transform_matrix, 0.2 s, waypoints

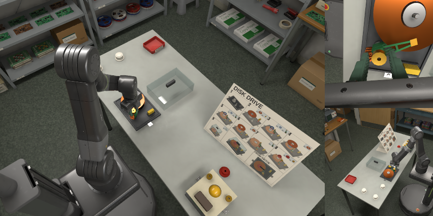R 351 186 75, 0 0 -100, 97 26 0, 35. Base. Camera 81 -389 1100, 33 41 -85, 79 -62 1
matrix: -0.256 0.967 -0.002 0.351 0.967 0.256 -0.002 0.186 -0.002 -0.003 -1.000 0.075; gripper: 0.035
base: 0.000 0.000 0.000

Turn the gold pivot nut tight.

matrix: -0.680 0.733 -0.001 0.351 0.733 0.680 -0.004 0.186 -0.002 -0.004 -1.000 0.074
